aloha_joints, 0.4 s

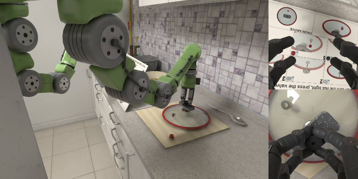R joints 7 34 15 66 115 154 99, 617 -267 1002, 1 0 -100, 99 14 1, 0, tips 19 -8 146, 18 7 146, -18 7 146, -18 -7 146. L joints 14 -7 64 82 136 150 3, 553 242 1133, 44 -18 -88, 36 93 0, 60, tips 18 38 146, 18 -38 146, -18 -38 146, -18 38 146. Torso joints 792. Base. Camera -212 -498 1429, 76 52 -39, 55 -84 -3
[0.245, -0.119, 1.115, 1.426, 2.367, 2.625, 0.056, 0.47, 0.018, 0.038, 0.146, 0.018, -0.038, 0.146, -0.018, -0.038, 0.146, -0.018, 0.038, 0.146, 0.130, 0.598, 0.263, 1.154, 2.010, 2.685, 1.732, 0.00, 0.019, -0.008, 0.146, 0.018, 0.007, 0.146, -0.018, 0.007, 0.146, -0.018, -0.007, 0.146, 0.792, 0.000, 0.000, 0.000]

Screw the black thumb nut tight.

[0.245, -0.118, 1.114, 1.425, 2.367, 2.624, 0.057, 0.48, 0.018, 0.038, 0.146, 0.018, -0.038, 0.146, -0.018, -0.038, 0.146, -0.018, 0.038, 0.146, 0.129, 0.669, 0.114, 1.245, 1.964, 2.733, 2.585, 0.00, 0.018, -0.007, 0.146, 0.018, 0.007, 0.146, -0.018, 0.007, 0.146, -0.018, -0.007, 0.145, 0.792, 0.000, 0.000, 0.000]
